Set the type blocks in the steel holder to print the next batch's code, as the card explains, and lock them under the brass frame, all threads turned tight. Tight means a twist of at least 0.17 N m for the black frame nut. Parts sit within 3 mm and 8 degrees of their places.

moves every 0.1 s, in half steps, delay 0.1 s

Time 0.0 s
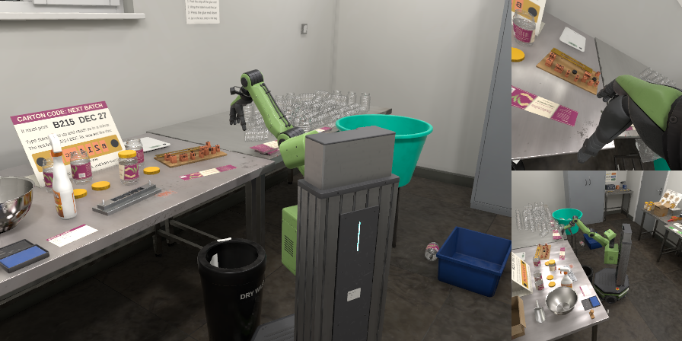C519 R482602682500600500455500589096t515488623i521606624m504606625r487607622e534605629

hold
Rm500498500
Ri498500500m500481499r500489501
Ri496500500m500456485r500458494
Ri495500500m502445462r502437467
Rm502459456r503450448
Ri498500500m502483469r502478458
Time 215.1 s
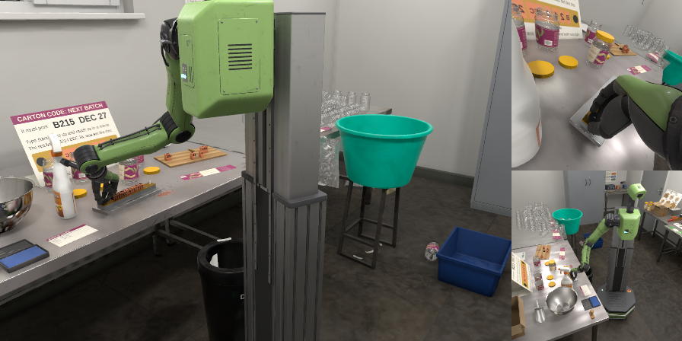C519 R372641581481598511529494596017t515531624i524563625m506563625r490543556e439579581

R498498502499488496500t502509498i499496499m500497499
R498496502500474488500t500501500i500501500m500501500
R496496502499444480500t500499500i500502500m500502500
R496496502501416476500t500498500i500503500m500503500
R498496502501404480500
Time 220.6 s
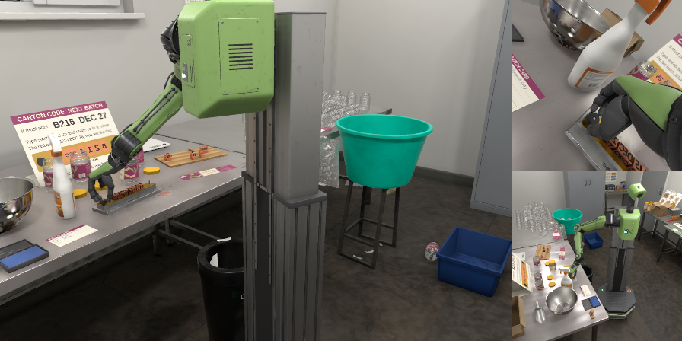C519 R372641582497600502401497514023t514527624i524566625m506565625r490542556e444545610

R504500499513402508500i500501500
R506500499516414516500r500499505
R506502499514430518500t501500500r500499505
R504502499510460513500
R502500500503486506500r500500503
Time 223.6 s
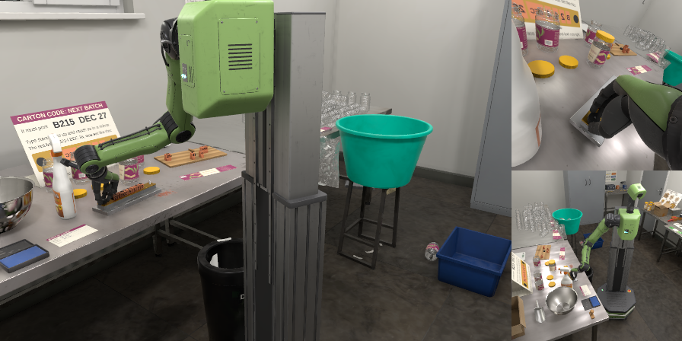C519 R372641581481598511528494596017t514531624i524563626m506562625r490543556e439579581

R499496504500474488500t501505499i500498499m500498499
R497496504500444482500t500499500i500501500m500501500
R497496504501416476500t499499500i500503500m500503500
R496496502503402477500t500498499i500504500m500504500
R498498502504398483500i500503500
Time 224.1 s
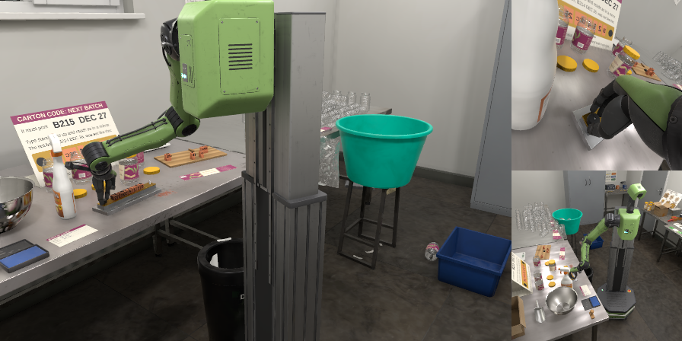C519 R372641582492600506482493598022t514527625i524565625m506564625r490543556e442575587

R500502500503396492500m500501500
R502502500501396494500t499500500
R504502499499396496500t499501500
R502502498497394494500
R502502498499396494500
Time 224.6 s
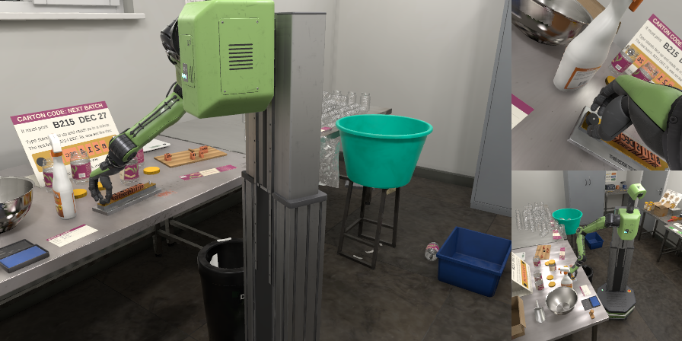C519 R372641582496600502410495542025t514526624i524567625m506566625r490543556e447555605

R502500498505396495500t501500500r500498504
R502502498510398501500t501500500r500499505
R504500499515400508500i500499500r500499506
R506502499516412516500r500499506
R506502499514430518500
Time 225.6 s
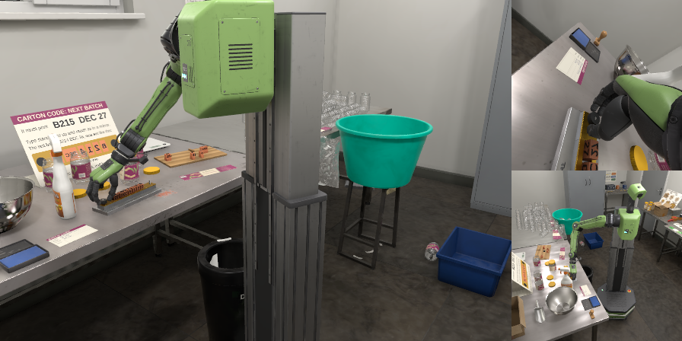C519 R372641582481598509428492431024t515527624i524566625m506566625r490540566e441540612

Rt500504500i500496500m500497501
R500500500500504498500t500505500i500495500m500496501
R500500500498510496500i500495500m500496500
R498500500493526493500t500501500i500498500m500499500
R496502501488546487500t501507498i499496498m500496498r500500499
R496502501486568484500t502514496i499494498m500493497r500500497
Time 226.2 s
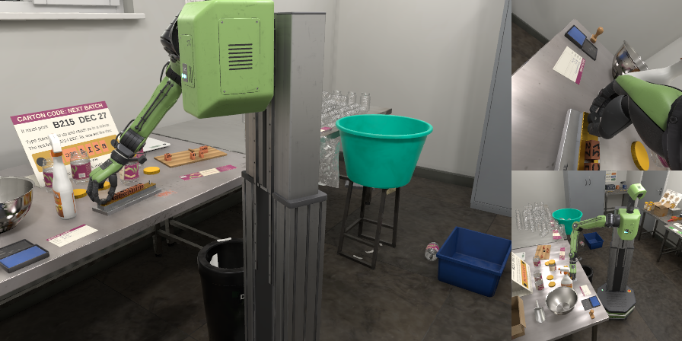C519 R372641582485599508421493439019t514529625i524563626m506564626r490540566e440540612

R496500502484586486500t503517494i498492497m500492496
R498500500487596492500t503516495r500500497
R500500500490598499500t503516495i498491497m499492497r500500497
R500498500495598505500
R500498500501596506500r500500497
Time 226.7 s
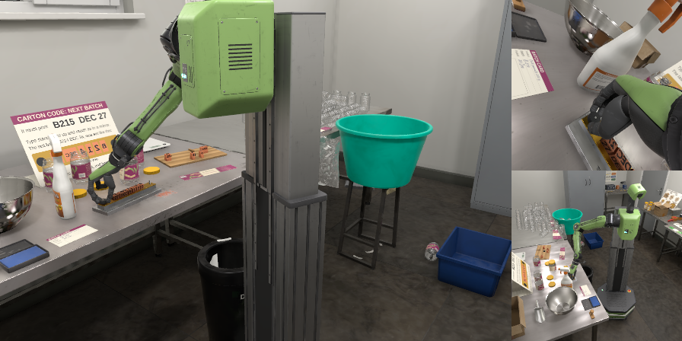C519 R372642582498600501401497512017t515531624i524563625m506563625r490541562e444545610

R500498500502596504500
R500498500502598504500t501517495m500494498r500501497
R500498500501598504500
R500498502499598508500
R500496502498596514500r500501498
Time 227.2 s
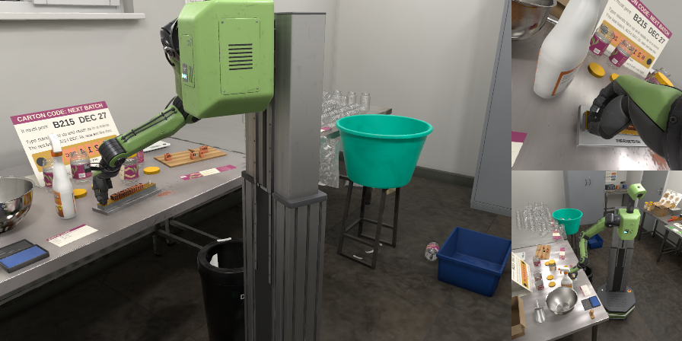C519 R372642582495600503449495586017t515531624i523563625m506562625r490541558e447568595

R502496502501592520500
R502496502501578522500
R504496501503560522500
R502496502502534514500
hold
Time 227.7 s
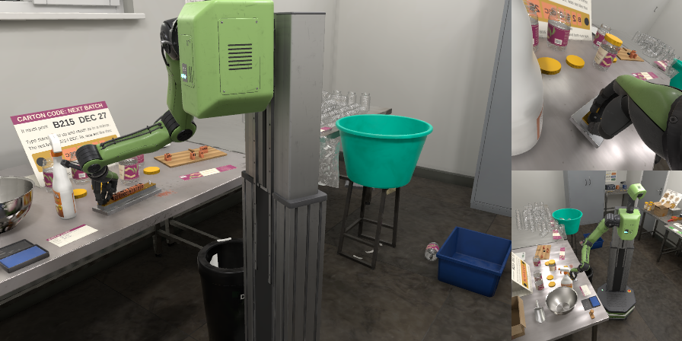C519 R372641582483598510523494597017t514531624i523563625m506563625r490542556e440578582

hold
R500498502499490496500t502513496i499494498m500495498r500501500
R500498502501474490500t501505499i500498500m500498500r500501500
R499496504499444480500t500499500i500501500m500501500r500499500
R496496502501418476500t499498500i500502500m500503500r500499500
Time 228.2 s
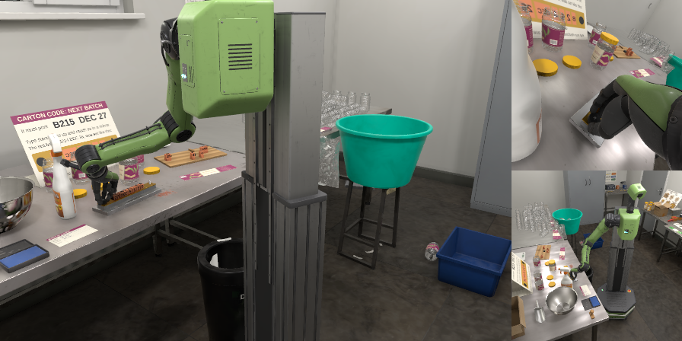C519 R372641582484598510520494598017t515530624i524563625m506562625r490543556e440578582

R498496502503404477500t499498500i500503500m500503500
R500500500504398483500
R502502500503396490500
R502502500499396496500t499501499
R502502500498396496500
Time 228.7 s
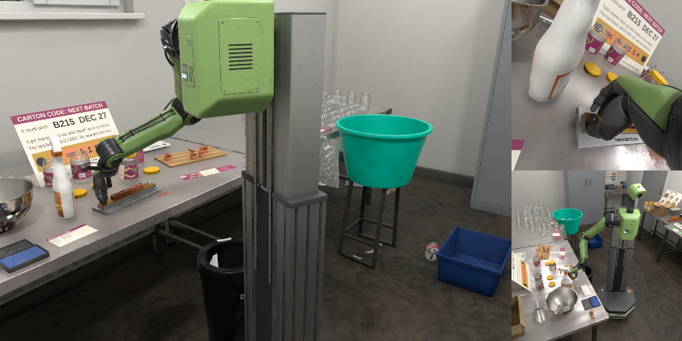C519 R372641582496600505439494579024t514526625i524566625m506565625r490542556e447565598

R502502498497396494500
R499502496501396494500
R500500498505396495500t501500500m500501500r500499503
R502500498510398501500r500499505
R504500498513402508500i500501500r500499505
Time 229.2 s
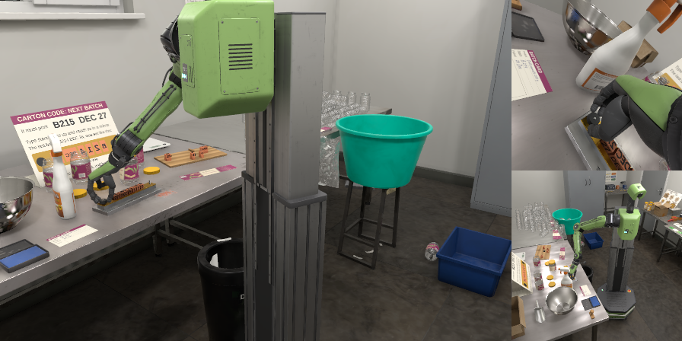C519 R372641582498600503400498495023t514527624i524566626m506565625r490542556e442543611

R506502499516412516500m501501500r500499506
R506502499515430520500r500499505
R504502499510460513500r500500504
R502500500
R500500500500498500500t500500501
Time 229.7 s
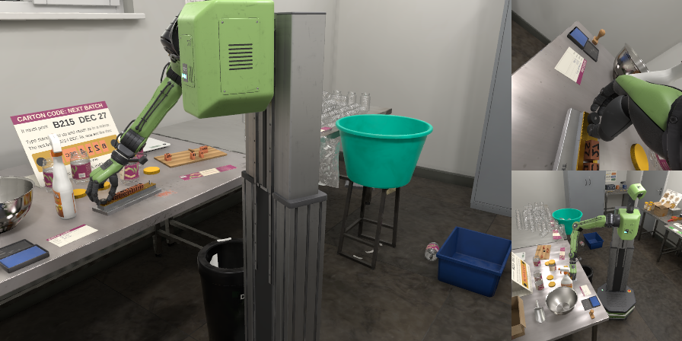C519 R372641582481598509427492432024t515527624i524567626m506567625r490540565e441540612

hold
hold
R500502500500504498500t500504500i500495500m500496500
R500502500498510496500t500506500
R498502500493526491500i500494500m500495500
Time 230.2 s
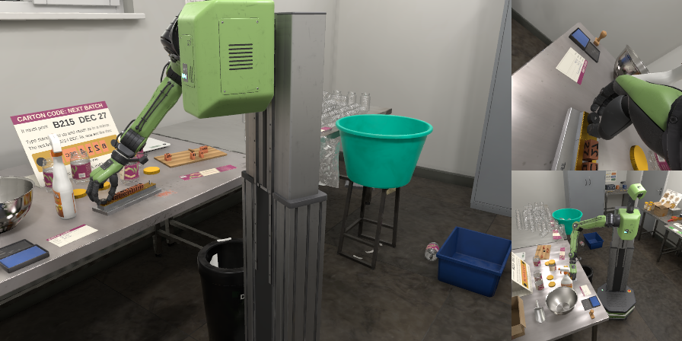C519 R372641582481598509427492432023t514527625i524566626m507566625r490540566e441540612

R496502501488546487500t501503499i500498499m500499499
R494502503486570484500t503510497i499495498m499496498r500500499
R496502502484588486500t504516495i498493497m499493497r500500497
R498500500485596492500t504518494i498491497m499492497
R500498500490596499500r500500497
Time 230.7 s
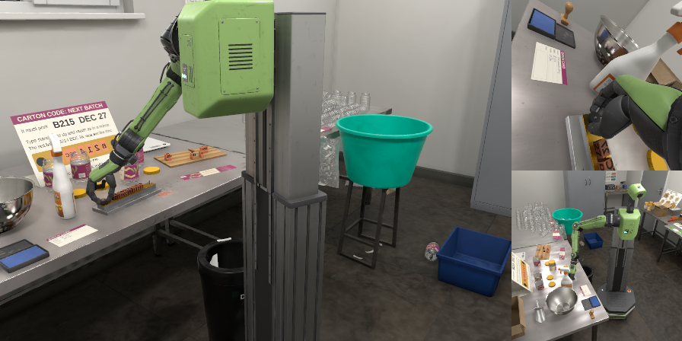C519 R372642582496600504403497476017t514531624i524563625m506563625r490541564e441541612

R500500500497598504500t503517495r500500497
R500498500501598506500
R500498500502598504500r500500497
R498498502502598504500
R498498502501598504500r500501497
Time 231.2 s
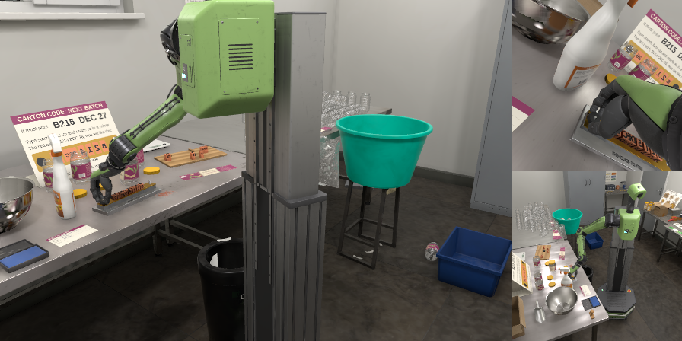C519 R372642582496600502422495562016t514531624i524563625m505563624r490541560e448559603

R500498502499596508500
R501496504498596514500
R502496504501592520500i498490497r500501499
R504496501501578522500
R504496501503560522500
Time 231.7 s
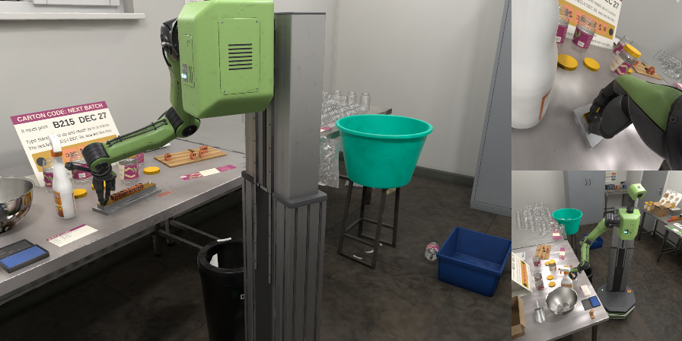C519 R372642581489599506499494600016t513531624i524563625m505563624r490542557e442576585

R502496502502534514500
hold
R502496502502502500500
hold
R500498502i499491497m501495498r500501499
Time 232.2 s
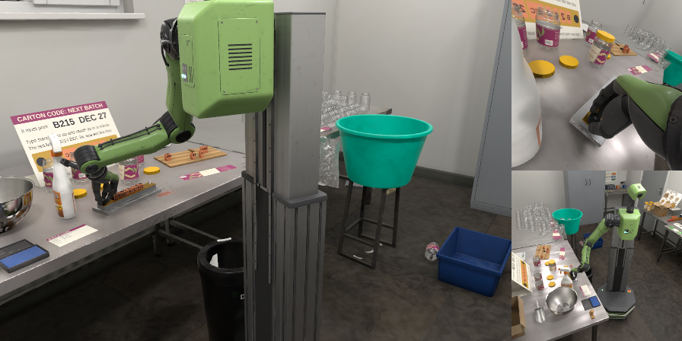C519 R372641582481598511528494596017t513531624i523562625m505562624r490542556e439579581

hold
R500498502500498500500t503513496i499493498m500496499
R500498502499488496500t501505499i499498500m499498500r500499501
R499496504499474490500t500499500i499501500m499501500
R499496504500446482500t500498500i500502500m500502500
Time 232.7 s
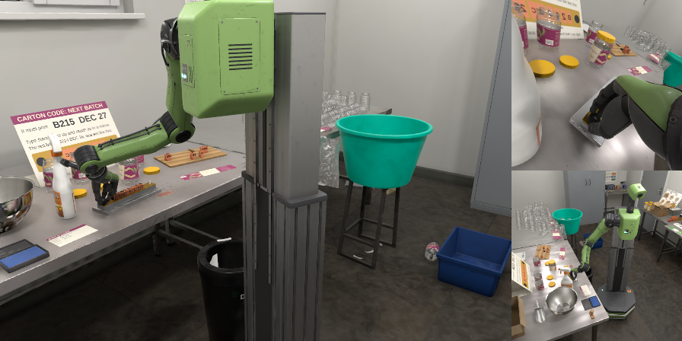C519 R372642582482598511526494596017t514530624i524563626m506562625r490543556e439578581

R499496504501418476500t500498500i500503500m500504500
R498498502503402477500
R500500500504398483500m500500499
R502502498503396490500m500499500
R502502498499396494500t499501499
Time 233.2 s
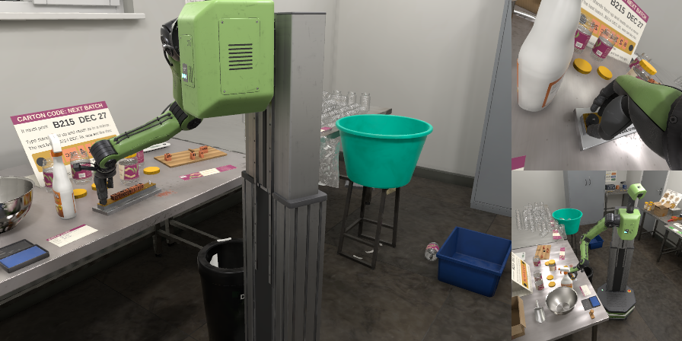C519 R372641582495600505455493589025t514526625i523566626m505566624r490542557e446569594

R500502500498396496500m500499500
R500502498497396494500r500500501
R500502498501396494500t501500500m500501500r500499503
R502500498503396496500r500499505
R501500496510398501500m501502501r500499506
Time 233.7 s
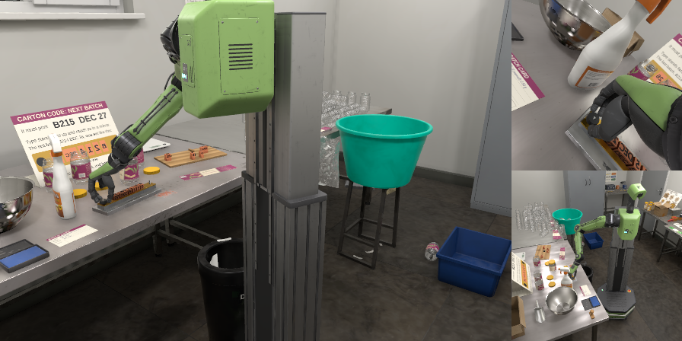C519 R372641582497600502401497514023t513527624i523566626m505565624r490542558e444546610

R504500498515402510500r500499505
R506502499516414516500t501500500r500499504
R506502499514430518500
R504502499508460513500
R502502502503486506500
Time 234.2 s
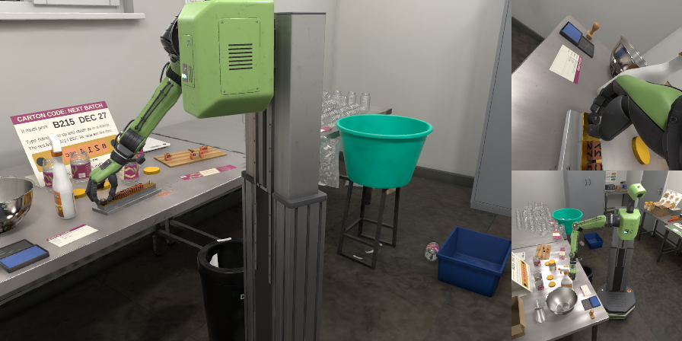C519 R372641582484598509423493436024t515527624i523566626m506566625r490540565e441540612

hold
hold
R498502500498506498500t500503500i500494499m500496500r500500501
R498502500498512496500i500493499m500495500
R496502501493528491500i500494500m500495500
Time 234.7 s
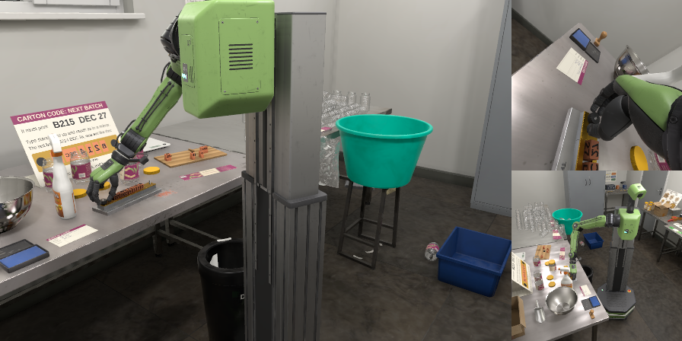C519 R372641582481598509427492432023t515527624i523565626m506566625r490540566e441540612

R496502502488546485500t500499501i500499500m500499500
R496502502486570484500t501506499i499497499m500497499r500500499
R497502504484588486500t502513496i499494497m500494497r500500497
R498502502487596492500t503517494i499492497m499492496
R500500502490598499500t503516495i499491497r500500497
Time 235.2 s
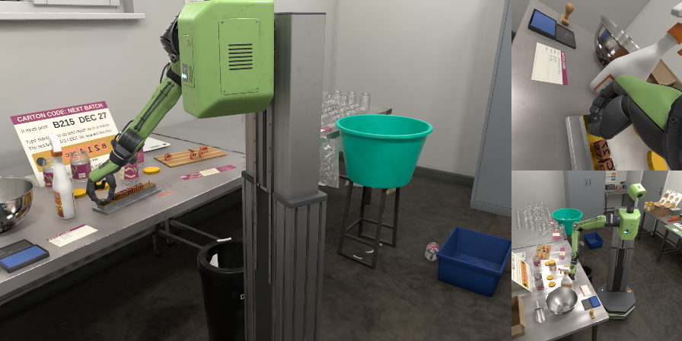C519 R372642582496600504403497476018t514530624i524562625m507563625r490540565e441541611

R500498502497598504500i498490497m499492497r500500497
R500498500501598506500r500500497
R500498500501598504500t501516495m500493498r500500497
R500498502501598504500
R500498502501598504500r500501497
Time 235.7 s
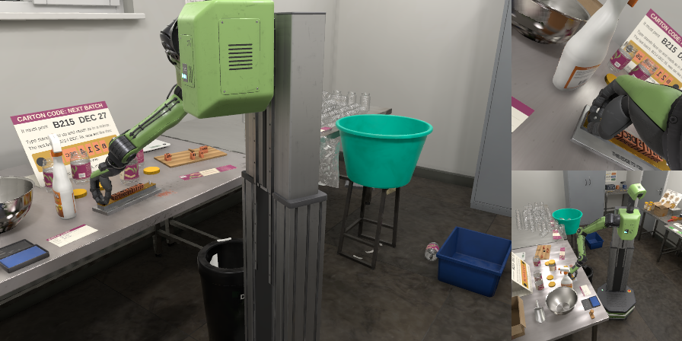C519 R372642582495600502422495562016t516530624i524562625m506562625r490540560e448559603

R500498502499596506500
R502498502500594512500
R504498501501592520500r500501498
R504496501501580522500
R504496499503560522500
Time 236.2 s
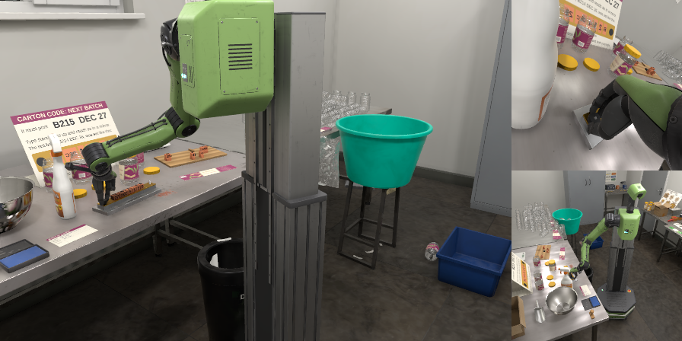C519 R372642582489599506499494600016t515530624i524561625m506562625r490541557e442576585

R504496499502534514500r500501500
R502496502
hold
hold
R500498500499488496500t501509498i499496499m500497499
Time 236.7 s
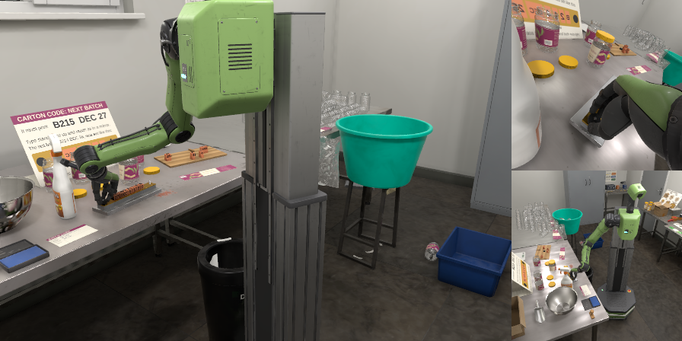C519 R372642582481598512529494596016t515530624i524561625m506562625r490543556e439579581

R500496502499474490500t500501500i500501500m500500501
R498496502500444482500t500499500i500502500m500502500
R496496502501416474500t499498500i500503500m500503500
R498498502503402477500
R500500500502398486500
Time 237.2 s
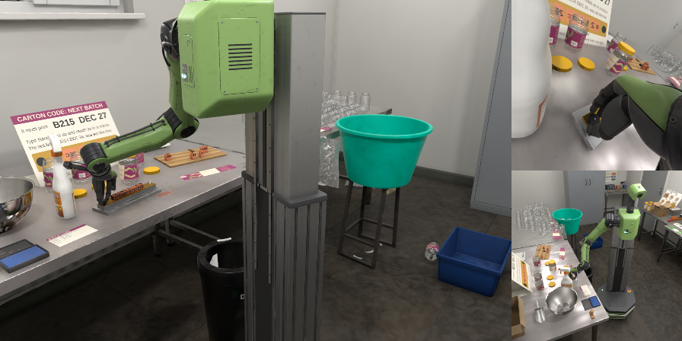C519 R372641582491599506490493599021t515527624i524563625m506564625r490543556e442575587

R502502498501396492500
R502502498501396494500t500500499
R500502500499396496500t500500499
R500500498497396494500t500501500i500502500m500501500r500498504
R500500498499398494500r500499505
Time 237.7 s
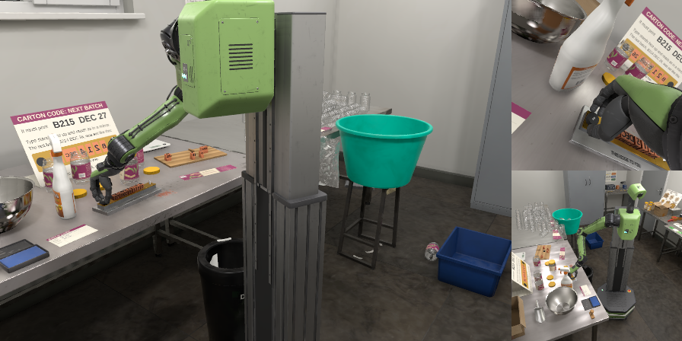C519 R372641582496600503414495550023t515526624i524565626m506565625r490543556e447555605

R502500498503398496500m500501500r500499505
R502502498510398503500r500499505
R504502498515400510500r500499504
R506502499516412516500r500499503
R506500499515430520500r500500502
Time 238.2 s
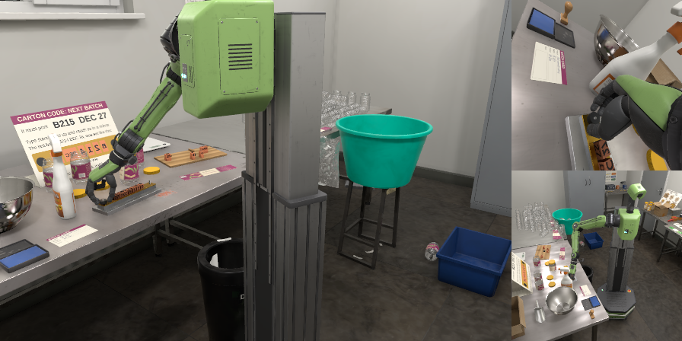C519 R372642582493600506409496459024t515527624i524567626m506566625r490540564e441540612

R504502499508460513500t500499500
hold
hold
R498502502500502500500
Rt499502501i500495500m500496500
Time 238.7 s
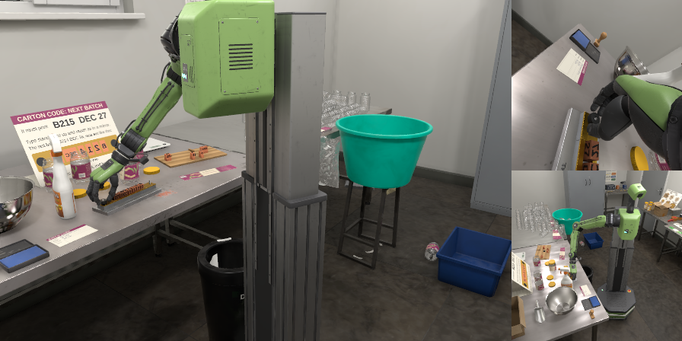C519 R372641582481598508428491431023t515528624i524567626m506566625r490540566e441540612

R498502502500504498500t499503501i500494500m500495500
R498502502498512496500i500494500m500495500
R496504502493528491500t500501499i500498499m500499499
R496504502488548487500t501508498i499496499m500496498r500500499
R494504503486570484500t503515496i498494498m500493497r500500497
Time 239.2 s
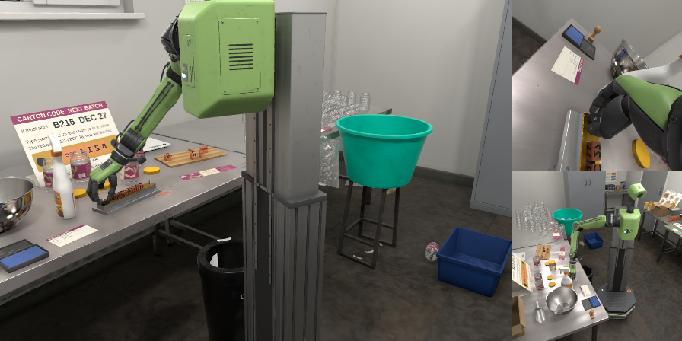C519 R372641582486599507419493441019t514528625i524562626m506564626r490540566e441540612

R497502504484588486500t504518494i498492497m500491496
R497502504487598492500m500492497r500500497
R498502502490602499500t502517495i499490497m500492497r500500497
R500500502494600503500
R502500500499600504500r500500497
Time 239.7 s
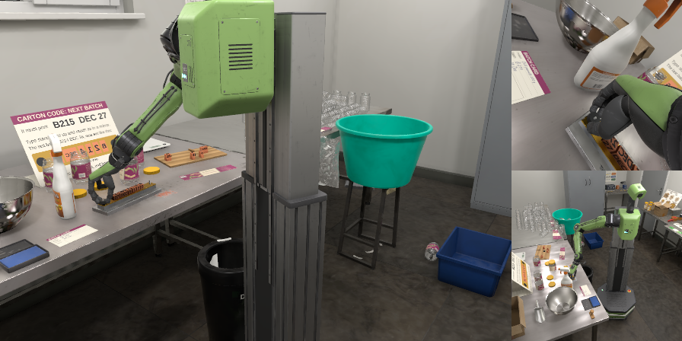C519 R372642582497600501402497520017t516530624i524562625m506562624r490540561e444546610

R500500500501600504500
R500500500501598504500t500517495r500501497
R500498500501598504500
R500498502499598506500
R500498502498598514500r500501499
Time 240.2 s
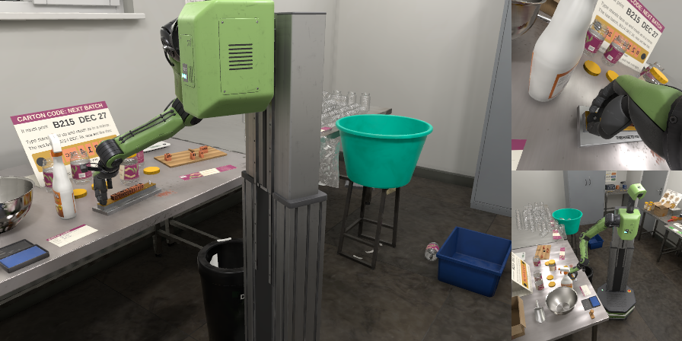C519 R372642582495600504456494590017t516530624i525562626m506562625r490541557e447568595

R502498500499594520500
R504498499501578522500
R504498499503560522500t502518495r500501499
R502498502502534514500
hold
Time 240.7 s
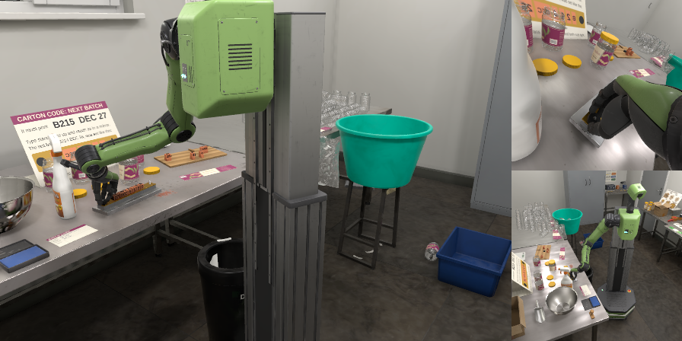C519 R372642582482598511527494596017t515530624i525561626m506562625r490543556e440578581

hold
R500498502499490496500t502514496i498494498m500495499
R498498502499474490500t501505499i499498500m500498500
R498496502500444482500t500499500i500501500m500501500
R496496502501418476500t499498500i501502500m500502500
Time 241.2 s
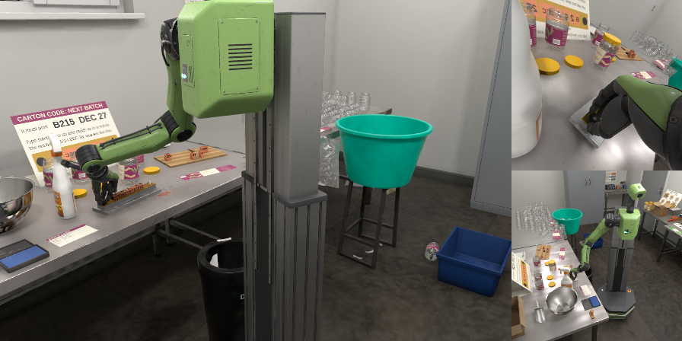C519 R372641582485598509515494599018t516529625i524562626m506562625r490543556e440578582

R496498502503404477500t499497500i500503500m500504500
R498500500504400483500i500503500
R502500500503396492500m500501500
R502500500499396496500
R502502500498398496500i500502500r500499502
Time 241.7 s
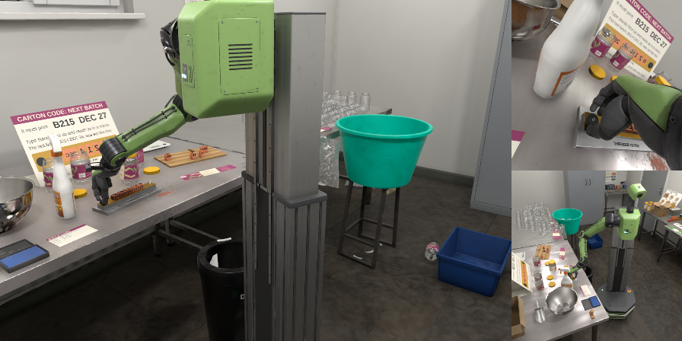C519 R372641582496600504431494572025t515525625i525565626m506566625r490543556e447565598

R500502498497398494500t500501500m500501500r500499505
R499502496499398494500r500497506
R500502498503398496500i499500499r500498506
R500502498510400503500r500499505
R502500500515402510500i499500500
